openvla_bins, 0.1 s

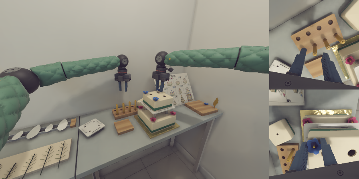R 174 -1 704, 0 94 35, 60 28 -75, 27. L -86 1 755, 0 94 35, 97 9 -24, 34. Base. Head 4 20. Camera 466, 0 -94 -35

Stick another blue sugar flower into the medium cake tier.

128 128 127 128 128 128 103 128 128 128 128 128 128 79 128 128 128 128 128
